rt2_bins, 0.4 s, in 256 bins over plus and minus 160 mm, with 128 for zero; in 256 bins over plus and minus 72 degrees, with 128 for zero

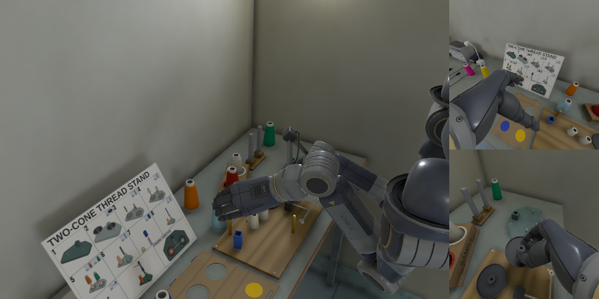R 484 -300 96, 49 1 -87, -2 -100 -2, 7, tips 16 30 124, 16 60 125, 6 45 63, -10 43 56, -22 42 51. L 452 119 291, 44 -41 -80, -73 -69 -4, 96, tips 15 12 123, 21 -106 124, 4 -106 125, -13 -107 122, -28 -104 102. Base. Camera 100 726 865, 47 -71 -53, -84 -54 -2

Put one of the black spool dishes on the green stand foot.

0 132 61 112 129 129 111 255 128 128 128 128 128 128 128 128 128 128 128 128 128 128 128 128 128 128 128 128 128 0 128 128 128 128 128 128 128 128 128 128 128 128 128 128 128 128 128 128
